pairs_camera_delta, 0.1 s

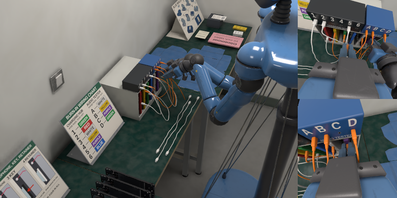R 78 -164 2194, -72 27 63, 41 -56 71, 8. L 98 -132 2018, -69 31 65, 41 -57 71, 8. Base. Camera 1395, -1 -79 -62

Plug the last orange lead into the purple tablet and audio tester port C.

R: position x=+0 y=-1 z=-1 rotation rx=+0.5 ry=-0.6 rz=+0.8 grip=+10 | L: position x=-2 y=+1 z=+1 rotation rx=-0.1 ry=+0.1 rz=-0.1 grip=-8 | base forward=+0 left=+0 turn_left=+0.0
